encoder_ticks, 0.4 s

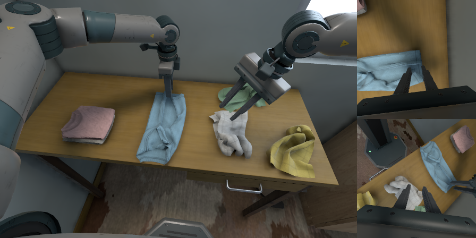R joints 105 44 -104 124 -79 62 -59, 495 -106 997, 0 34 -94, 70 67 24, 40. L joints 92 24 -105 84 -86 77 -30, 673 115 883, 0 0 -100, 100 1 0, 35. Torso joints 697. Base. Head 7 53. Camera 130 8 1414, 60 7 -80, 12 -99 0
3242,2546,866,3459,1155,2751,1380,40,3099,2316,858,3003,1066,2921,1708,35,697,0,0,2048,2127,2648

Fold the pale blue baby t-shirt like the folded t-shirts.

3242,2546,866,3459,1155,2751,1380,40,3091,2314,856,3000,1059,2914,1710,35,697,0,0,2048,2126,2647
